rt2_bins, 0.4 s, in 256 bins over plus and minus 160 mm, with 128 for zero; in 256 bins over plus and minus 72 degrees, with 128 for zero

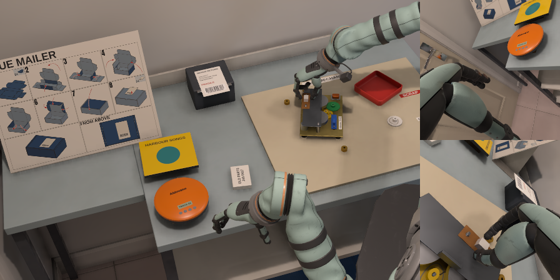R 432 -464 68, 1 0 -100, 96 27 1, 10, tips 12 23 105, 13 56 105, 5 36 62. L 391 102 194, 0 0 -100, -100 0 0, 81, tips 13 10 103, 18 -89 104, 3 -89 105. Base. Camera 83 775 1222, 33 -62 -71, -92 -39 -8

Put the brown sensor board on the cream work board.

0 128 128 127 128 128 128 255 128 134 128 129 122 128 128 128 128 128 128 128 128 128 128 0 128 128 128 128 128 128 128 128 128 128 128 128
